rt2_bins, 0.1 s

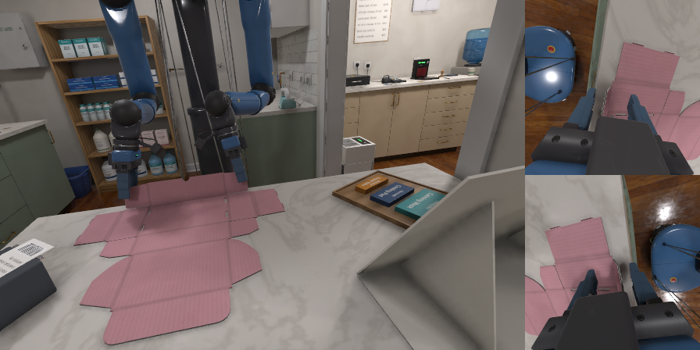R 377 -234 54, 22 -17 -96, -97 -2 -22, 56. L 371 97 54, 22 18 -96, 97 2 23, 56. Base. Camera 1106 72 378, -91 11 -41, 16 98 -8

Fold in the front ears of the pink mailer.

0 128 128 128 128 128 128 211 128 128 128 128 128 128 212 128 128 128
